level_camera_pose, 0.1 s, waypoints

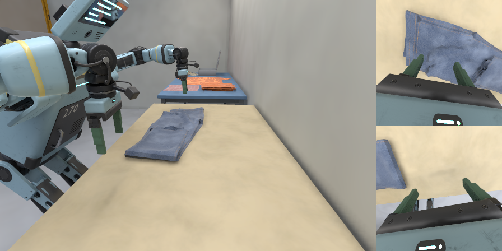R -213 231 539, 1 100 6, -6 6 -100, 110. L -18 238 1269, 12 99 -2, -6 -2 -100, 74. Base. Camera 405, 0 34 94, 100 1 0
R447558385501600506494506400110 L495559567512599498494498400074 B500500500

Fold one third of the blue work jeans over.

R447558385501600506493506400110 L496565577515599499493500400071
